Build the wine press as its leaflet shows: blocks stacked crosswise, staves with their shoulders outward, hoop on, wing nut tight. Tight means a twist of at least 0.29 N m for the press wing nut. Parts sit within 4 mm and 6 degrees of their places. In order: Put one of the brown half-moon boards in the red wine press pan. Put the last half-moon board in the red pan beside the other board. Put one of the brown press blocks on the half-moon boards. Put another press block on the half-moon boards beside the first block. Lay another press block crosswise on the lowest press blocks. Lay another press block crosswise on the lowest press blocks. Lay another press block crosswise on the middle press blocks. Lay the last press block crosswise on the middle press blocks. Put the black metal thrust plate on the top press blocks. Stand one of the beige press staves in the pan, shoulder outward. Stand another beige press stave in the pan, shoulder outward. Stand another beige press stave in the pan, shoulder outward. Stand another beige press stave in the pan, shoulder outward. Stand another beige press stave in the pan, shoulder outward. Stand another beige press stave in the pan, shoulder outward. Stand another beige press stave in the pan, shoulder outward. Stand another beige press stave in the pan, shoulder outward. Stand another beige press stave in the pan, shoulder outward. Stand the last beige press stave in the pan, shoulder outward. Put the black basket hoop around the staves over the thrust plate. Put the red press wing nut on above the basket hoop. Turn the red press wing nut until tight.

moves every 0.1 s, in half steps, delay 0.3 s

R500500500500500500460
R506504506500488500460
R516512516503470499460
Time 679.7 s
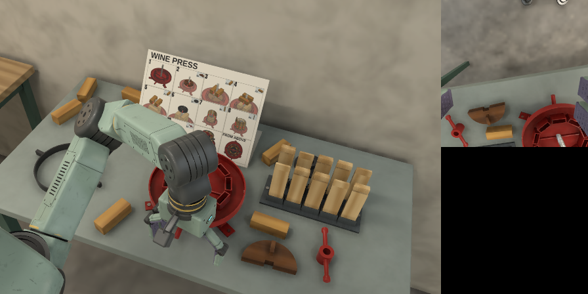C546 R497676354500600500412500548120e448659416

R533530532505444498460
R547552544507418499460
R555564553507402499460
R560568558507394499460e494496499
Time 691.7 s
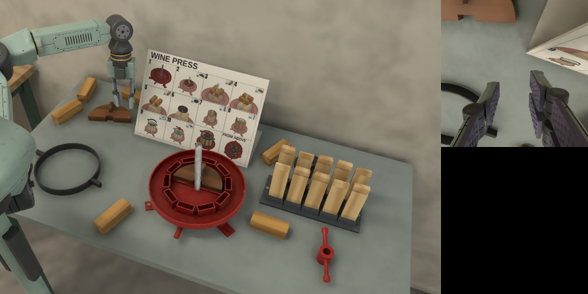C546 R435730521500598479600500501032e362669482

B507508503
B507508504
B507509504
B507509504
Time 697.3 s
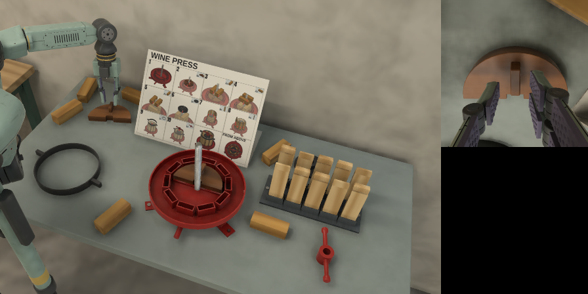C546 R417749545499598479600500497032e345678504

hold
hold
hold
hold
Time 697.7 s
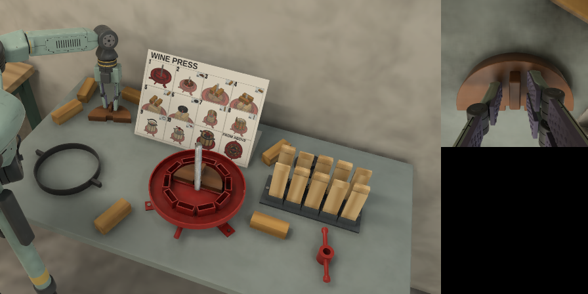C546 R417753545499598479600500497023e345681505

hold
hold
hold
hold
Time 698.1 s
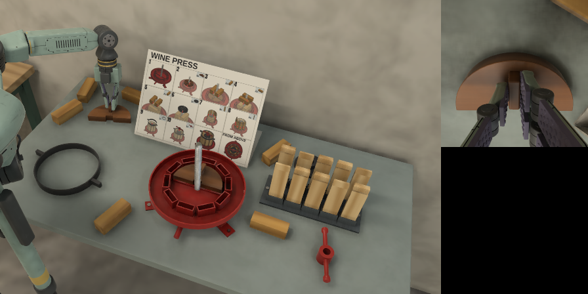C546 R417753545499598479600500497012e345681505

R500496500
R500478500
R501460494500504500500
R508456473500518500500
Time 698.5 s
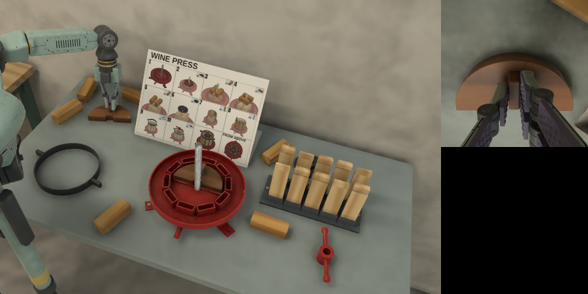C546 R417753545499598479600500497011e345681505

R516464445500538500500
R530468412500562500500
R536468388500578500500
R543466371498586499500
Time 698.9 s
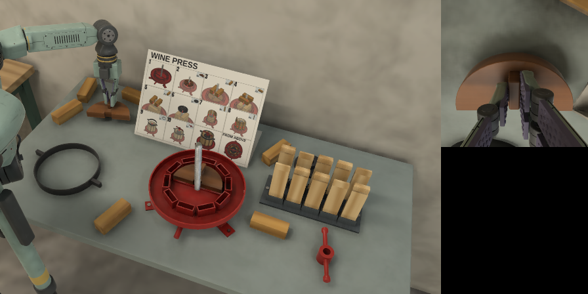C546 R418747541497598479599500489011e345678504

R544468369497588501500
R546470370497588501500
R547472368497586501500
R546472370497582501500
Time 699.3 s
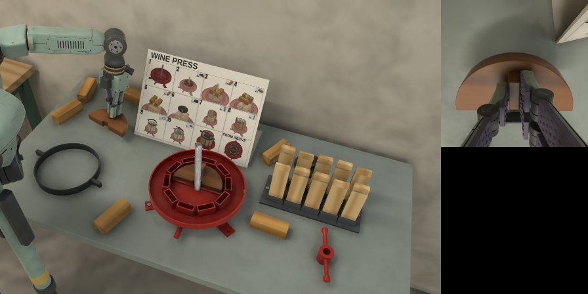C546 R426740518487598484579501439011e346673503

R547472368497582501500
R547474368497582501500
R549474369498584499500
R549476372498582499500
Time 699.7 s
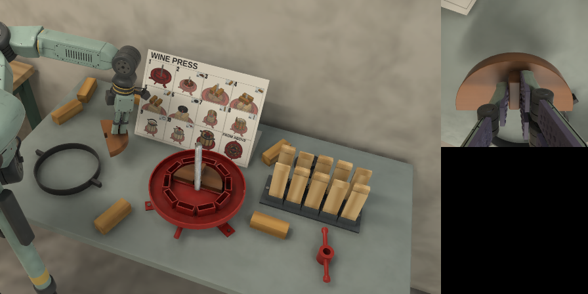C546 R435734492480598494530501405011e356669504

R551476369497586501500
R553478369497590501500
R557478371498594499500
R563482377498596499500
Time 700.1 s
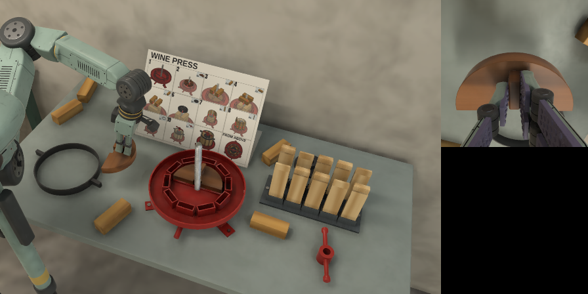C546 R445730465480598507472501404011e375666505

R570484388497596501500
R590492415497600501500
R611498442498600499500
R627506480498594499500
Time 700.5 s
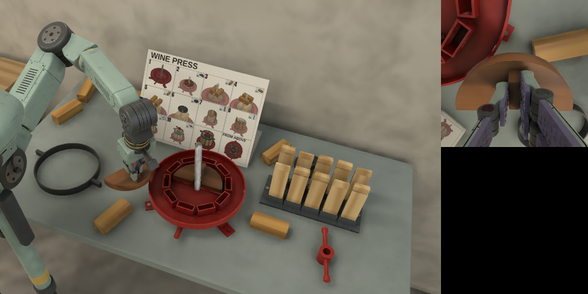C546 R458725440488598518418500442011e403665499

R628512508499580497500
R612514525499562497500
R580510525499540497500
R543506517499520497500
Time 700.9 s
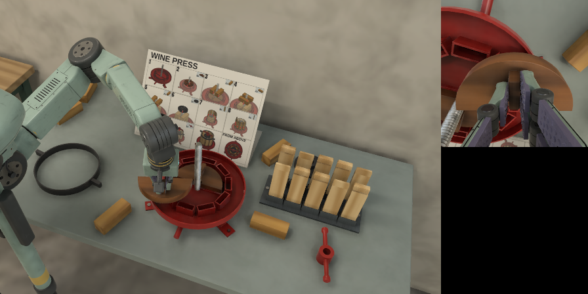C546 R480725430500598521400499507011e425670490

R518502510
R504500505501500498500
hold
R501500503
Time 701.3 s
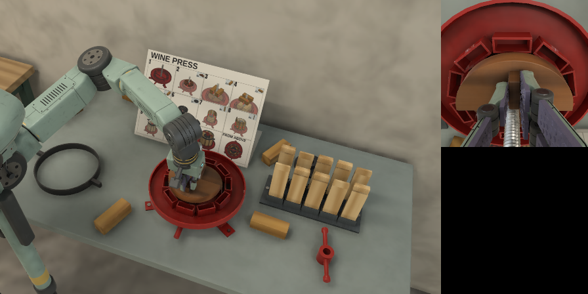C546 R494727434506598519405500532011e430675489

R504510509501500498500
R507522515
R505534512
R502538505
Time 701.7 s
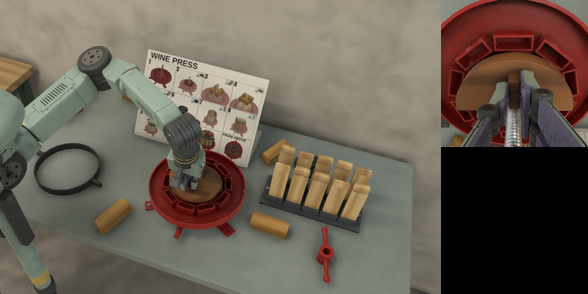C546 R495727434507598519405500532011e430675489

R500538500
R498536499
R498522499
R500508500
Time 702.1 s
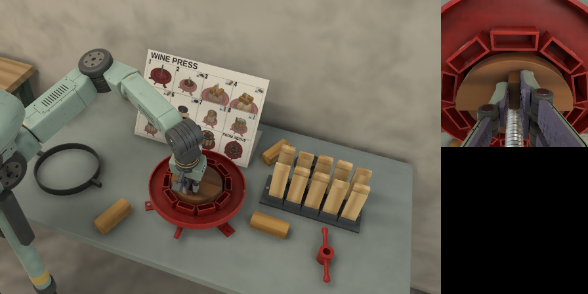C546 R495735436507598520405500532011e429678490

hold
hold
R500500500500500500515
hold
hold
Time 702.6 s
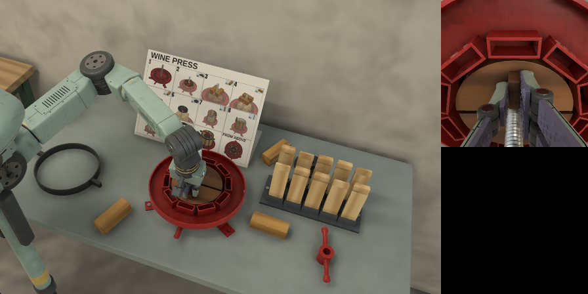C546 R495738436507598520405500532011e430680490

hold
hold
hold
R500498500
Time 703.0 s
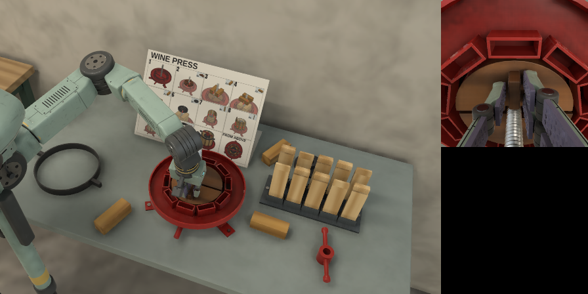C546 R495738436507598520405500532022e430680490

R500480500
R500460500500498500500
R492456498501494498500
R481464497503488499500
R453482490504470500500
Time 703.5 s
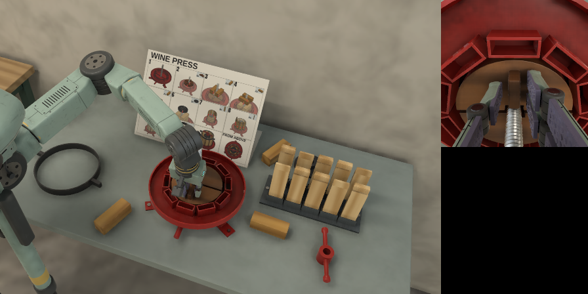C546 R495737436507598520405500532026e430680490

R423494483507450499540
R394508476511432501540
R380516473511422501540
R375526475511416504540
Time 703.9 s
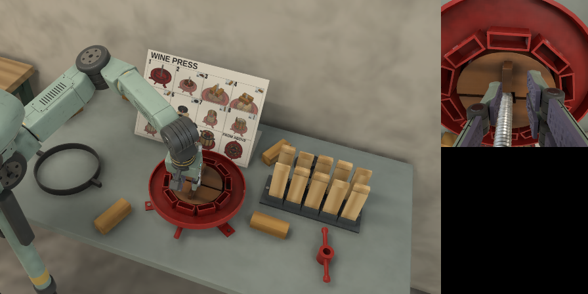C546 R491730435506597522402501522026e428675490

R375536475509414505540
R381546476508418507540
R392550477507424508540e494504506
R414546483505440507540e496508507
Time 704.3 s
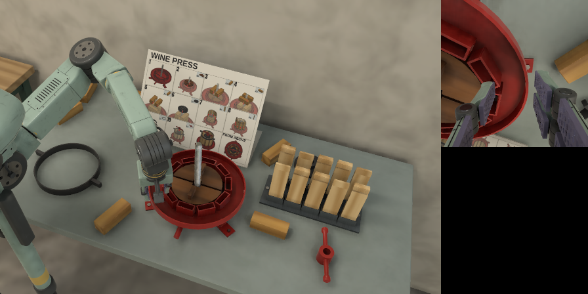C546 R468733430492595529404501471047e425669489

R443534487503458506540
R469520494502476505538
hold
hold
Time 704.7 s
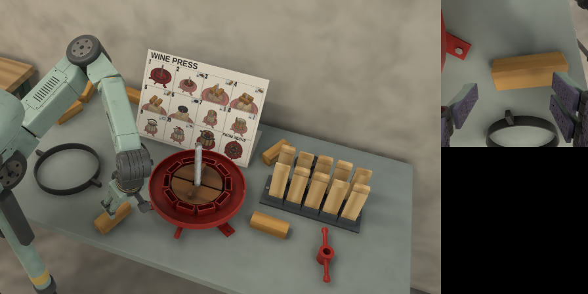C546 R447742425475593525431501428082e424668490

hold
hold
R486510508
R475524516
